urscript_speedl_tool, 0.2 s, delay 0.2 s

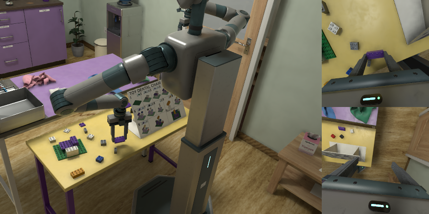R 231 669 1892, 0 100 0, 72 0 69, 128. L -141 1079 1314, 0 100 0, 90 0 43, 62. Base. Camera 1134, 5 54 84, 100 -9 0

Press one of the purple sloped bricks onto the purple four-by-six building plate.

speedl(in_tool([0.000, -0.002, -0.001, 0.00, 0.00, 0.00]), a=5) # right
rq_move(0) # right
speedl(in_tool([-0.017, -0.241, -0.051, -0.01, 0.00, 1.13]), a=5) # left
rq_move(150) # left
set_base([0.000, 0.000, 0.00])
